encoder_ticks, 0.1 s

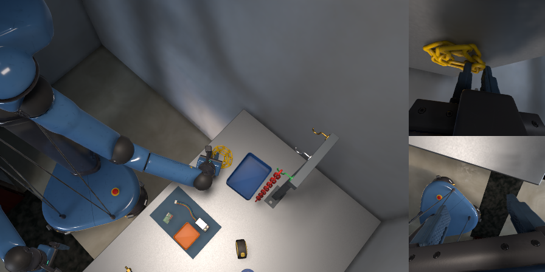R joints -32 10 93 5 -95 154, 449 36 108, 7 14 -99, 86 -52 -1, 94. L joints 60 21 53 -45 -77 -81, 179 695 32, -58 36 -73, -53 -84 0, 19. Torso joints 780. Base. Camera 586 552 1424, -34 9 -94, 25 97 0
1685,2160,3108,2101,963,3799,94,2732,2287,2648,1539,1174,1131,19,780,0,0,2048

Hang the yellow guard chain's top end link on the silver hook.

1685,2160,3109,2101,963,3799,94,2733,2262,2738,1548,1134,1089,0,780,0,0,2048
